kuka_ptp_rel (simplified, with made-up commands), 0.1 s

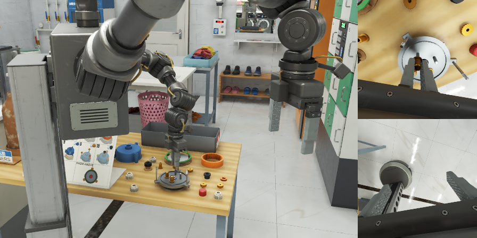R joints -19 131 19 113 -69 33 132, 416 -479 505, 0 0 -100, 0 -100 0, 110. L joints 70 40 -113 111 -61 -27 -6, 378 269 89, -1 0 -100, 27 -96 0, 13. Torso joints 894. Base. Camera 30 -1045 765, 25 91 -33, 96 -26 1

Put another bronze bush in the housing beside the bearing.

R: PTP_REL {A1 -0.04, A2 -0.03, A3 -0.06, A4 -0.12, A5 0.01, A6 0.00, A7 -0.14}
L: PTP_REL {A1 0.02, A2 -0.08, A3 0.00, A4 -0.02, A5 -0.07, A6 0.02, A7 0.09}
L: GRIP(0.0)
